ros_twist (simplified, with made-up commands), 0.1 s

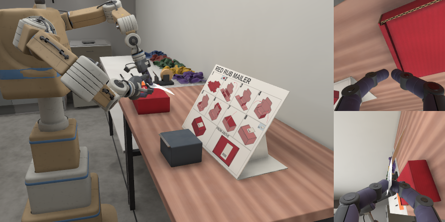R 418 -119 181, 66 73 -16, -16 -8 -98, 0, tips 0 -8 145, 0 4 146. L 448 15 126, 32 -10 -94, 30 95 0, 3, tips 0 11 143, 0 -8 146. Base. Camera 214 -1261 502, 22 91 -35, 97 -23 0

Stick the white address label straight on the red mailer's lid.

right_twist: {linear: {x: 0.000, y: 0.000, z: 0.000}, angular: {x: 0.00, y: 0.00, z: 0.00}}
right_gripper: {position: 0.000}
right_thumb: {thumb_x: 0.000, thumb_y: 0.000, thumb_z: 0.000}
right_index: {index_x: 0.000, index_y: 0.000, index_z: 0.000}
left_twist: {linear: {x: 0.000, y: 0.000, z: 0.000}, angular: {x: 0.00, y: 0.00, z: 0.00}}
left_gripper: {position: 0.000}
left_thumb: {thumb_x: 0.000, thumb_y: -0.122, thumb_z: -0.066}
left_index: {index_x: 0.000, index_y: 0.164, index_z: -0.112}
cmd_vel: {linear: {x: -0.002, y: 0.274}, angular: {z: 0.02}}
